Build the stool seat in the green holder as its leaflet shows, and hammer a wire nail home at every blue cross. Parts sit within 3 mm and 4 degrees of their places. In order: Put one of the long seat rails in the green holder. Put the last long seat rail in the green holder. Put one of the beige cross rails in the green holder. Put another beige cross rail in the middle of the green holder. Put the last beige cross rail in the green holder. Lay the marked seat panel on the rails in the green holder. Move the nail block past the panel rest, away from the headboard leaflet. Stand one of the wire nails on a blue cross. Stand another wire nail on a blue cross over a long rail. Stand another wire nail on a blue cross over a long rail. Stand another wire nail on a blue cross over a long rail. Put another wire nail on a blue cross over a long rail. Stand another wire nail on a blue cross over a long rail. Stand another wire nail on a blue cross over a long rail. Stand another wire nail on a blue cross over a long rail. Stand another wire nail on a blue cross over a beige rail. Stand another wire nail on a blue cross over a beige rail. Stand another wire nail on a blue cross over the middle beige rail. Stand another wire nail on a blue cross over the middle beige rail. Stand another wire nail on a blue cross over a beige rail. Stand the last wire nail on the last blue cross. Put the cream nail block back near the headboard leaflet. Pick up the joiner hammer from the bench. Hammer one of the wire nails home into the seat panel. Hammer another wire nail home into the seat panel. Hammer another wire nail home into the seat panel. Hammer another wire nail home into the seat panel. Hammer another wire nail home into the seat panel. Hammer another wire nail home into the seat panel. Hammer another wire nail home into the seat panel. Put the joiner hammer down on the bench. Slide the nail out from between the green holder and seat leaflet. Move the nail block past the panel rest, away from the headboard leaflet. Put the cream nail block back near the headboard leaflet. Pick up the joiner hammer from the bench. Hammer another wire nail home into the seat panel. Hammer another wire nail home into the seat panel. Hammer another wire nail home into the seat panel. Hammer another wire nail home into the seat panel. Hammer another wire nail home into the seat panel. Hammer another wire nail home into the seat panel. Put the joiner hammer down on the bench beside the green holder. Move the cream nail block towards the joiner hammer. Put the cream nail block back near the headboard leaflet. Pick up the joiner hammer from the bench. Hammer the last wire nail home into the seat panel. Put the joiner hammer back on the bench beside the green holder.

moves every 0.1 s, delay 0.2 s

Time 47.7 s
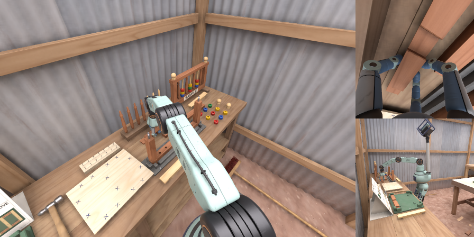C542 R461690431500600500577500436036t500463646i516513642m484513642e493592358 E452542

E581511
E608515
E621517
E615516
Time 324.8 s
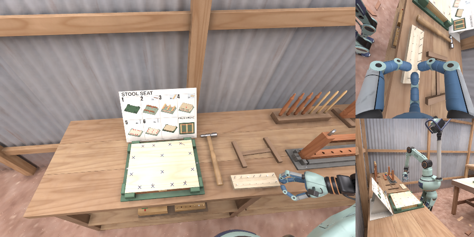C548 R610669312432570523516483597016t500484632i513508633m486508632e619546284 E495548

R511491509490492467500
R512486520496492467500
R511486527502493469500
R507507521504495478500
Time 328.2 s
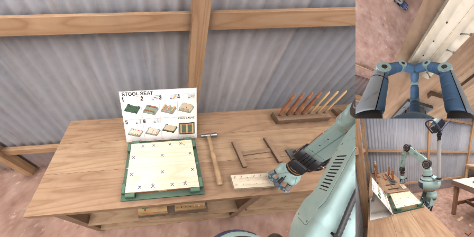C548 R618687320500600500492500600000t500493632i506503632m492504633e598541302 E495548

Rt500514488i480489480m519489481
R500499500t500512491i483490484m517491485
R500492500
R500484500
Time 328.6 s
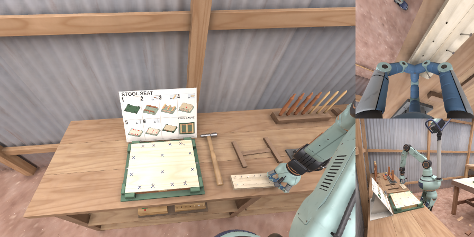C548 R618687320500600500492500600000t500494631i505503631m493504632e598541302 E495548

R500476500
R499468500
R497457501
R490452503t500512490i482489483m518490483
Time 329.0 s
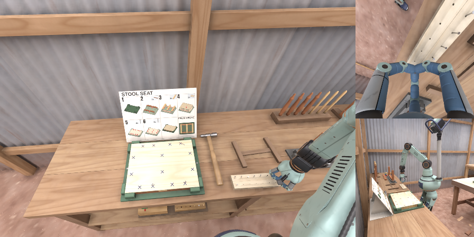C548 R618678320500600500492500600000t500495631i505503632m493504632e595536299 E495548

R471466511t500514488i480488480m520489480
R452485520t500516486i478487476m521488477
R442496524t500517485i477487475m522487476
R440499524
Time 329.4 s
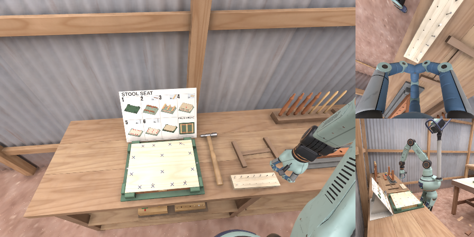C548 R609662324500600501492499600000t500495631i505503632m493504632e584524291 E495548

R441501523
R440501524
R440501524500499501500
R440500524
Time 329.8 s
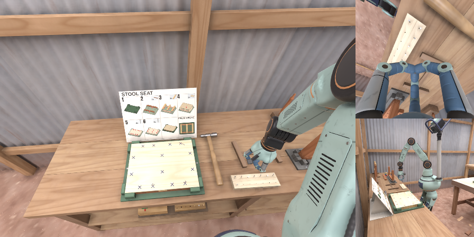C548 R583662334500600500492500600000t500495631i505503632m493504632e569522295 E495548

R441500524
R440501524
R440501524
R439501524
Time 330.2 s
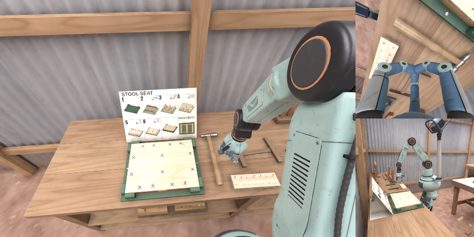C548 R557661343500600500491500600000t500495631i505503632m493504632e556523299 E495548

R440501524
R440501524
R439501524
R440501524
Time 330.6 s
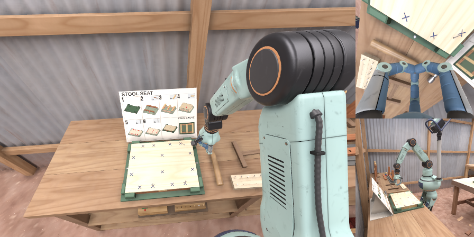C548 R531661353500600500491500600000t500495631i505503632m493504632e543527304 E495548

R441501524
R441501523
R445506522
R453512519t500515487i479488478m520489480
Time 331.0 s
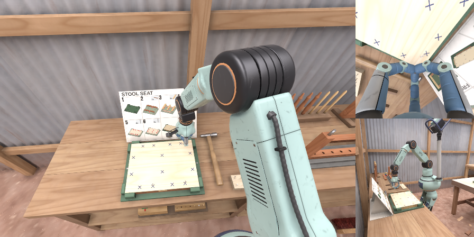C548 R508662362500600500492500600000t500495631i505503632m493504632e530535308 E495548

R472522511t500517485i477487475m522487477
R491530504
R500529501
R501522500t500515487i479488478m520489480
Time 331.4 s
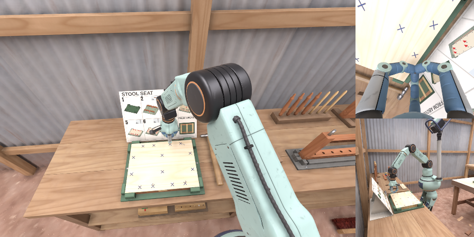C548 R488669369500600500492500600000t500495631i505503632m493504632e519546313 E495548

R500512500t500512490i482490483m517491485
Rt500511490i483490484m516491485
hold
hold
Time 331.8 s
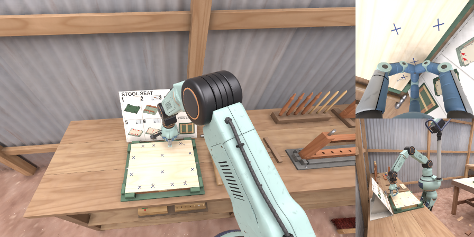C548 R488676370499600500491500600000t500495631i505503632m493504632e517552316 E495548

hold
R499505499
R499510499
R499510500
R500507500
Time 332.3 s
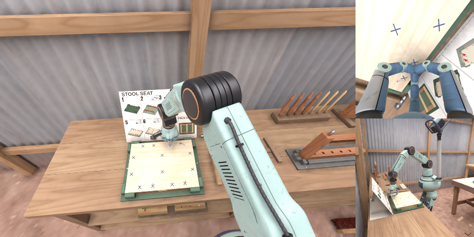C548 R487678370499600500491500600000t500495631i505503632m493504632e517552316 E495548

R500507499t500512490i482489483m517491484
R500509499t500514488i480488480m519489482
R500511499t500516486i478487477m521488479
R500512499t500517486i477487476m522488478
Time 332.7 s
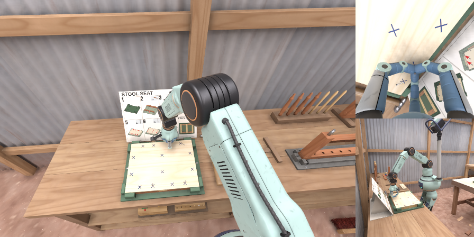C548 R487680370499600500491499600000t500494631i505503631m493504632e516554318 E495548

R500512499m522487476
R500512499499499499500
hold
hold
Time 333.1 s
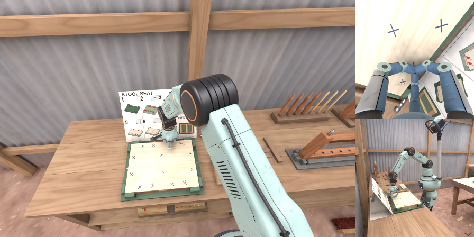C548 R487680370499600501491499600000t500495631i505503631m493504631e516554318 E495548

hold
hold
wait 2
R501513499
R501514499
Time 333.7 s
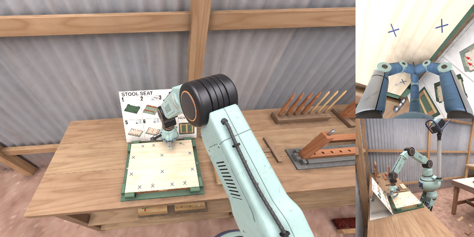C548 R487680370500600501491499600000t500495631i505503631m493504631e516554318 E495548

hold
hold
hold
hold
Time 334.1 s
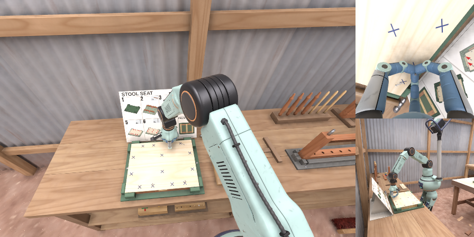C548 R487680370500600501491499600000t500495630i505504631m493504631e516555318 E495548

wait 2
R501515498
hold
R501516498
Rm521488479
Rt500516488i478486478
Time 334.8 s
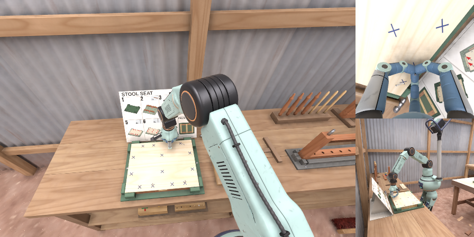C548 R487681370499600501491499600000t500495630i505504631m493504631e516555318 E495548

hold
hold
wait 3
R501516499
R502516499
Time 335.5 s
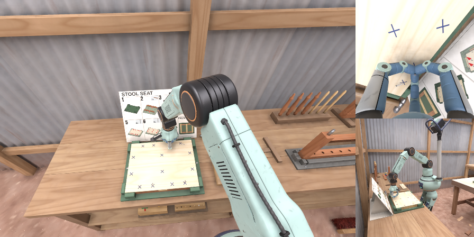C548 R487681370499600501491499600000t500495630i505504630m494504630e516555318 E495548

hold
hold
hold
hold
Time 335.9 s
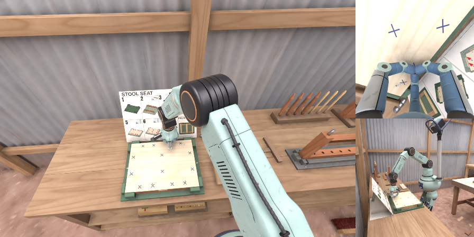C548 R487681370499600501491499600000t500495630i505504630m494504630e516555318 E495548

hold
hold
hold
R502517500
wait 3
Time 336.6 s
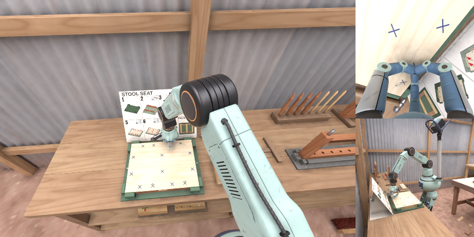C548 R487681370499600501491499600000t500495629i505504630m494504630e516555318 E495548

R502518500
hold
hold
hold
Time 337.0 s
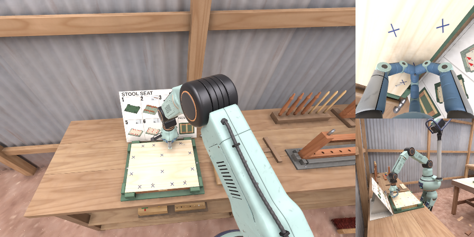C548 R487681370499600501491499600000t500495629i505504630m494503630e516555319 E495548

hold
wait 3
R502518499
hold
hold
